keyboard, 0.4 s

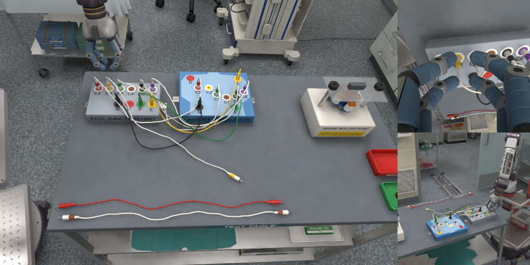R -239 648 673, 9 96 -25, 100 -9 1, 16, tips 18 -16 146, 18 16 147, -18 15 147, -18 -14 146. Base. Camera 767, 6 84 55, 100 -8 0

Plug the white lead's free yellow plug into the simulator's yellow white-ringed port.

> d24 r35 s9 i12 e9 l4 x2 thumb 0 1 1 index 0 -1 0
